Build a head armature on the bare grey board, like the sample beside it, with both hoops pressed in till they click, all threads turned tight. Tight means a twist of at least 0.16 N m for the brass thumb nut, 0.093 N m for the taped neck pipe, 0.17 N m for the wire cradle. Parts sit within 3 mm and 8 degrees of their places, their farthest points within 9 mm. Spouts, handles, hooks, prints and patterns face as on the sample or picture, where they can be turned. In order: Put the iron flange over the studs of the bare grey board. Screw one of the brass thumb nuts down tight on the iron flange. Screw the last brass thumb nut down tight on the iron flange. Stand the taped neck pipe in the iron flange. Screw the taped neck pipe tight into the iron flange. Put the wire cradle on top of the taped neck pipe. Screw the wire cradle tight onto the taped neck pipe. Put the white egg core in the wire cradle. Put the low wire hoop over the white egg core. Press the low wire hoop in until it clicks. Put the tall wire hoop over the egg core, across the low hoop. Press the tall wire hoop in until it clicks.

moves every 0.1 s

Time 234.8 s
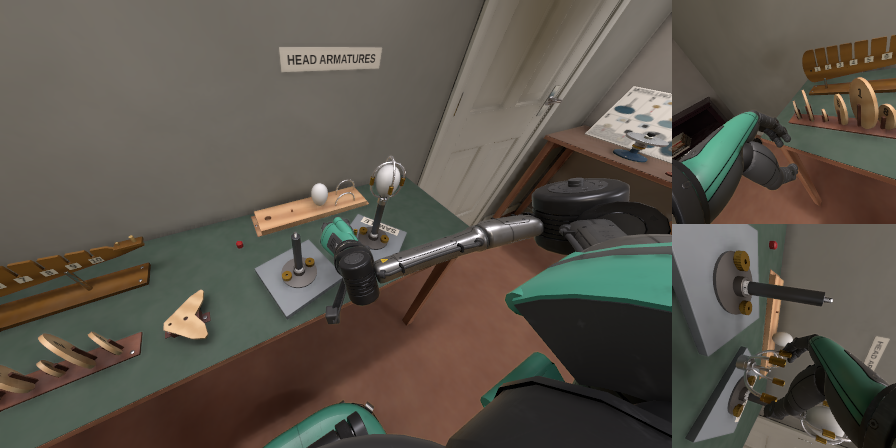C544 R515606343549555568419501558080t515499625i524598625m506590626r490542556l478542551e591552310 L345612214484592537592527473035t515478624i524428625m506428626r490460566l478461560e426538133 E473538

R500499500500498496500
R500499500500499499500
hold
hold
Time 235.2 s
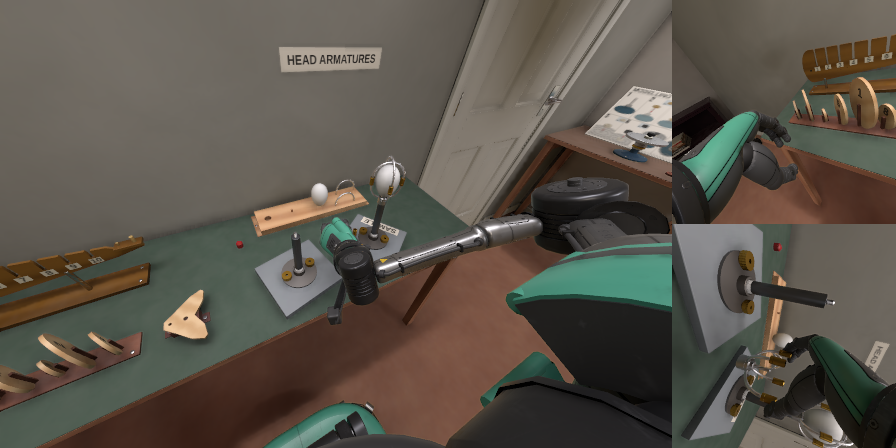C544 R515606343549554569418502557080t515499625i524598625m506590626r490542556l478542551e591552310 L345612214484592537592527473035t515478624i524428625m506428626r490460566l478461560e426538133 E473538

hold
R498488498500504500500
R494475496500508500500
R485460494500512500500t500509501i500490502r500501499
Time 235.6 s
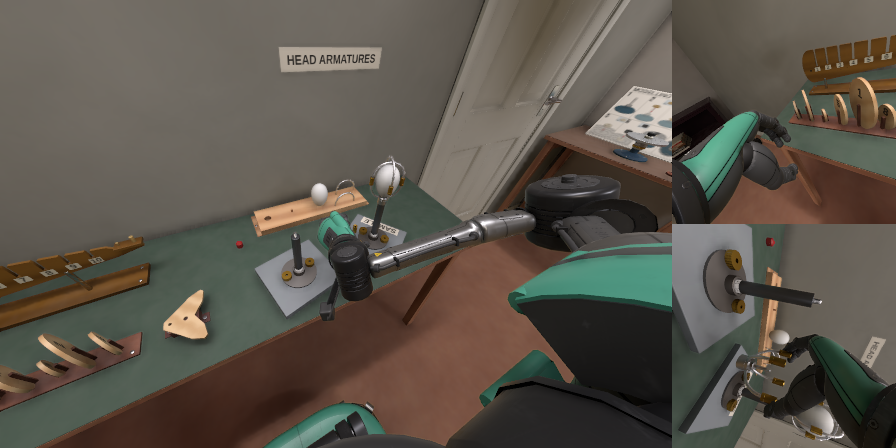C544 R513600342553554565422502562080t515499625i524598625m506590626r490542556l478542551e589552312 L345612214484592537592527473035t515478624i524428625m506428626r490460566l478461560e426538133 E473538

R479455493500513500500e460496521
R478460494500511500500e460495519
R481470496500508500500e466495514
R483477497500506500500e468476515
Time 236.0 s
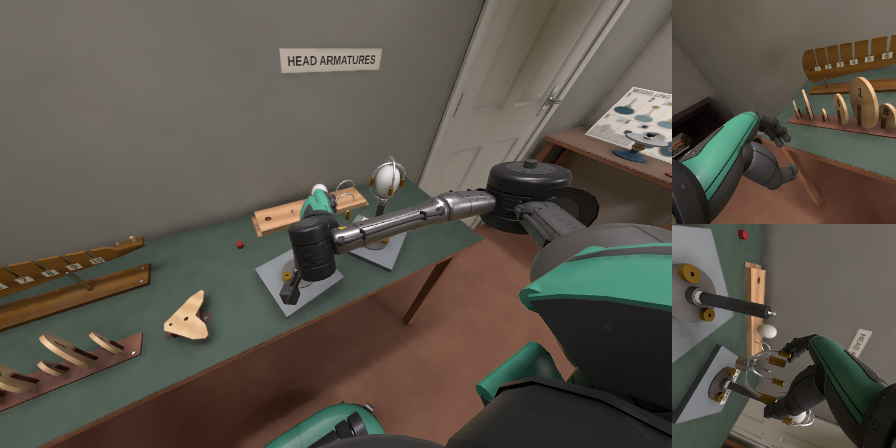C544 R506586340562554557431502573080t514499625i525598626m506590626r490543556l478542551e575550319 L345613214484592537592527473035t515478624i524428625m506428626r490460566l478461560e426538133 E473538

R484477498501505500500e466452515
R478471497501505500500e459433512
R469464495500507499500e449430505
R459465494500507500500e442443498
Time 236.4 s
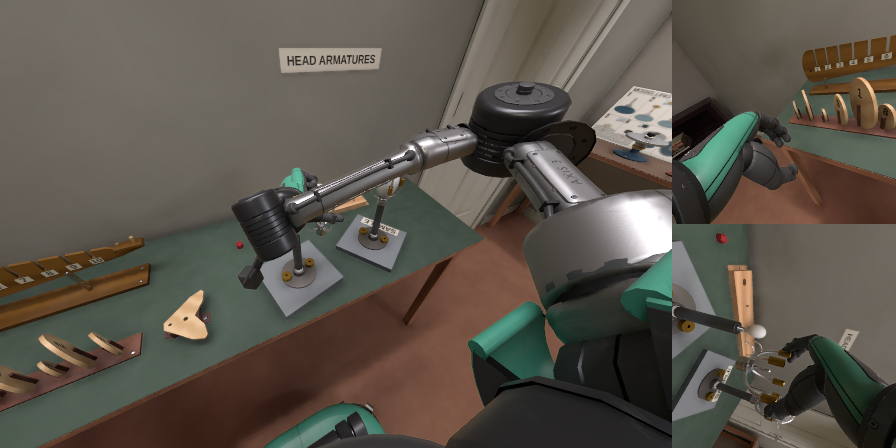C544 R496573338567552553438501578080t514499625i525598626m506590626r490543556l478542551e558528324 L345612214484592537592527473035t515478624i524428625m506428626r490460566l478461560e426538133 E473538

R455475493500505500500t502509501i498490501e445463494
R464493494e457480493
R481510497499501500500e473490495
R495514500e488492496
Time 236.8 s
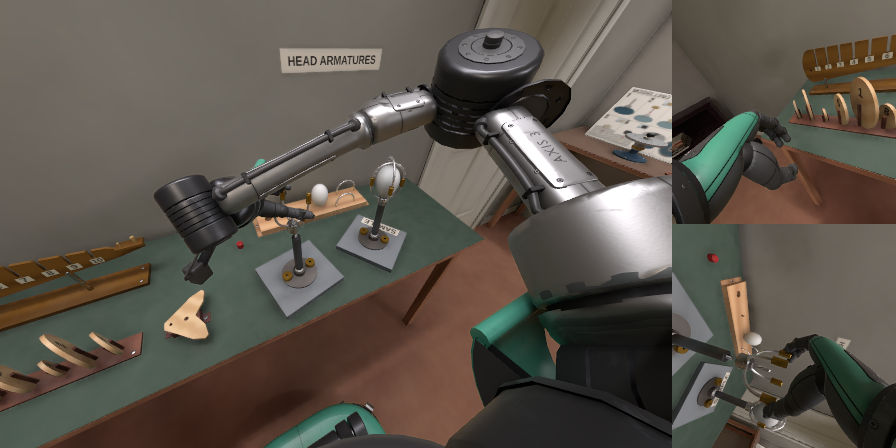C544 R484572337569552550441502581081t515498625i524597625m506590626r490543556l478542551e541517322 L345613214484592537592527473035t515478624i524428625m506428626r490460566l478461560e426538133 E473538

R500509500500500501500e495492497
Re498491497
hold
R500499500
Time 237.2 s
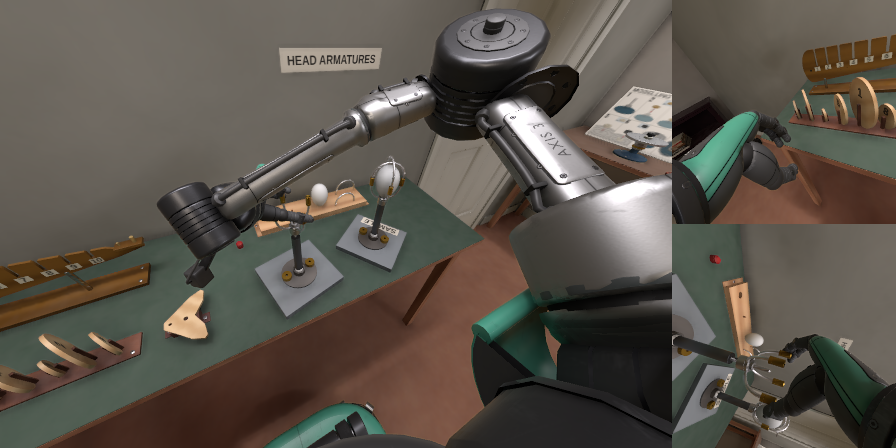C544 R484574337569553550440501580081t515498625i524597625m506590626r490543556l478542551e539514320 L345612214484592537592527473035t515478624i524428625m506428626r490460566l478461560e426538133 E473538

Re500497499
hold
hold
hold
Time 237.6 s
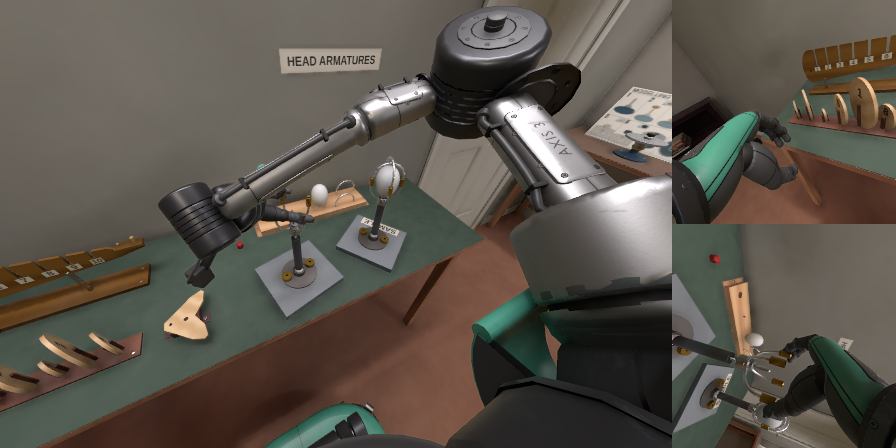C544 R484574337569553550441501580081t515498625i524597625m506590626r490543556l478542551e539513320 L345613214484592537592527473035t515478624i524428625m506428626r490460566l478461560e426538133 E473538

R500500500499500500500e501496499
R500502501498500501500e500495498
R500504500t500510501e499495498
R501505500e496495497
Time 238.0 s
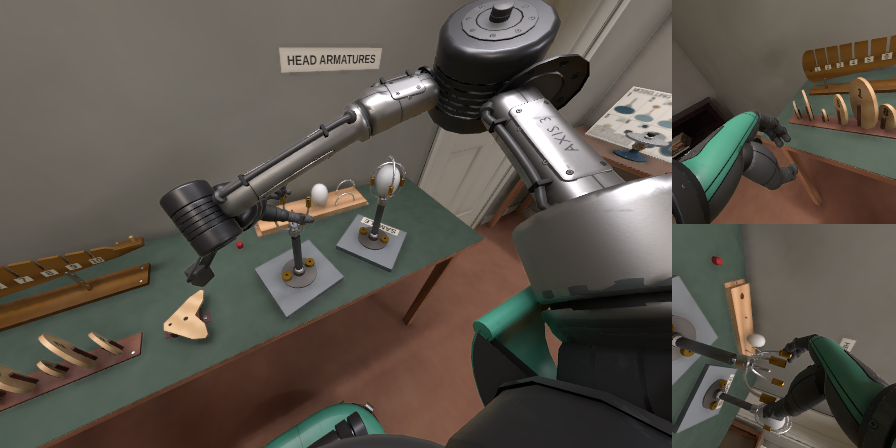C544 R484575337568554549441502580080t515498625i524597625m506590626r490543556l478542551e539512319 L345612214484592537592527473035t515478624i524428625m506428626r490460566l478461560e426538133 E473538

R501507500e495495497
R500506500500501500500e494495497
R499504501500507500500e487494495
R499501501500514500500e480492492
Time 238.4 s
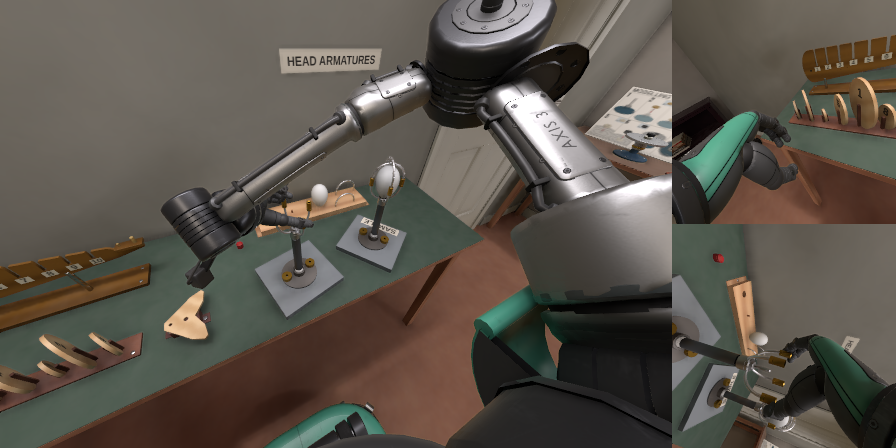C544 R484577337570554547443502582080t515498625i523597625m506590626r490543556l478542551e536510318 L345613214484592537592527473035t515478624i524428625m506428626r490460566l478461560e426538133 E473538

R499500501500518500500e477493491
R499499500500518500500
R499499500500512500500
hold
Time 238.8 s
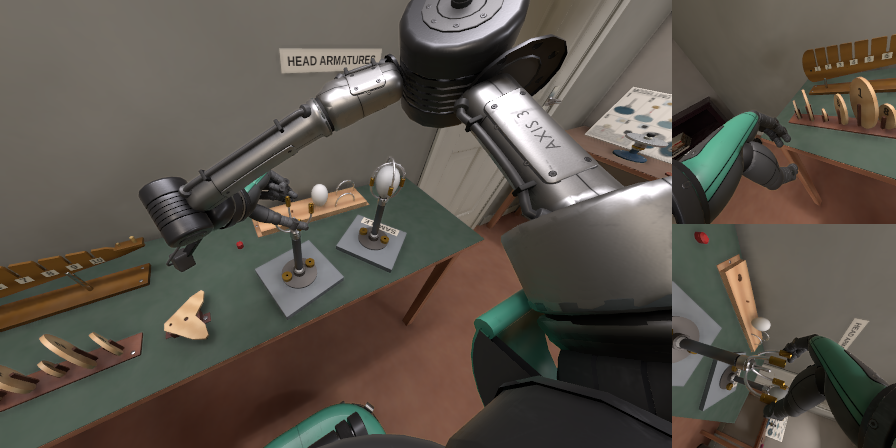C544 R484577337579554530463502593080t515498625i523597625m506590626r490543556l478542551e529509316 L345613214484592537592527473035t515478624i524428625m506428626r490460566l478461560e426538133 E473538

R500499500
hold
Rt499509501i500490502
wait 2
R501498500
hold
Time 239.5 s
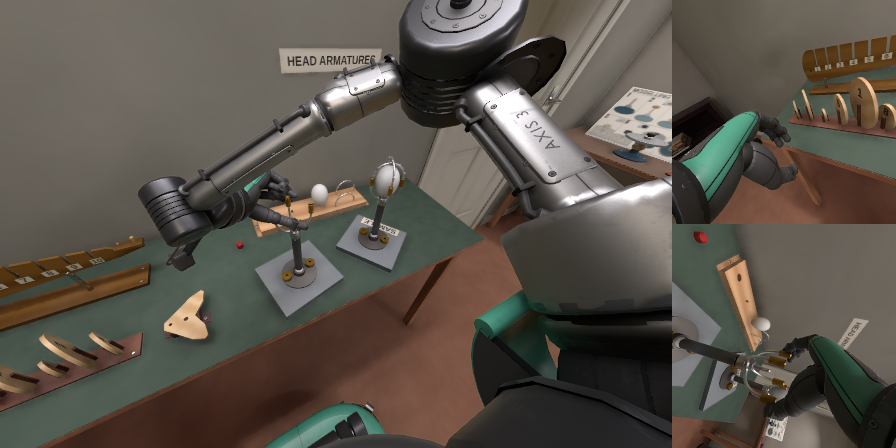C544 R484577337579554530463501593080t515498625i524598626m506590626r490543556l478542551e529509316 L345613214484592537592527473035t515478624i524428625m506428626r490460566l478461560e426538133 E473538

R500498500
R500498500
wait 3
Rt499505501i499495501
R500499500500501501500t499500500i499500500
R499499500500499506500t500499500i500501500m500501500e503491497
